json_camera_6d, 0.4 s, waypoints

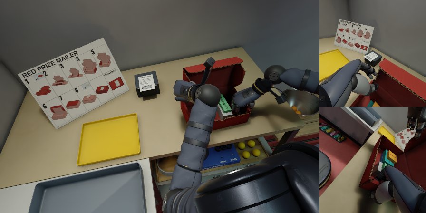R 363 36 875, 17 65 74, -98 17 7, 4, tips 13 31 124, 18 49 123, 5 51 123, -13 54 121, -27 56 108. L 118 -78 788, 36 -6 93, 91 21 -34, 19, tips 14 -32 125, 25 -68 128, 6 -65 126, -10 -40 66, -22 -39 60. Base. Camera 739, -13 -65 -75
{"right": {"position": [0.363, 0.036, 0.875], "rotation": [0.079, 0.744, -0.664, -0.983, 0.170, 0.073], "gripper": 0.004, "thumb": [0.013, 0.031, 0.124], "index": [0.018, 0.049, 0.123], "middle": [0.005, 0.051, 0.123], "ring": [-0.013, 0.054, 0.121], "little": [-0.027, 0.056, 0.108]}, "left": {"position": [0.118, -0.078, 0.788], "rotation": [0.178, -0.975, -0.133, 0.915, 0.214, -0.343], "gripper": 0.019, "thumb": [0.014, -0.032, 0.125], "index": [0.025, -0.068, 0.128], "middle": [0.006, -0.065, 0.126], "ring": [-0.010, -0.040, 0.066], "little": [-0.022, -0.039, 0.060]}, "base": [0.000, 0.000, 0.000]}

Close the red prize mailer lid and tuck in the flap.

{"right": {"position": [0.370, 0.045, 0.885], "rotation": [0.077, 0.741, -0.667, -0.981, 0.177, 0.084], "gripper": 0.000, "thumb": [0.019, 0.066, 0.109], "index": [0.019, 0.037, 0.118], "middle": [0.005, 0.045, 0.120], "ring": [-0.012, 0.050, 0.120], "little": [-0.027, 0.056, 0.108]}, "left": {"position": [0.135, -0.082, 0.794], "rotation": [0.190, -0.973, -0.129, 0.908, 0.224, -0.355], "gripper": 0.036, "thumb": [0.015, -0.022, 0.125], "index": [0.023, -0.074, 0.123], "middle": [0.006, -0.071, 0.125], "ring": [-0.010, -0.040, 0.066], "little": [-0.021, -0.039, 0.059]}, "base": [0.000, 0.000, 0.000]}
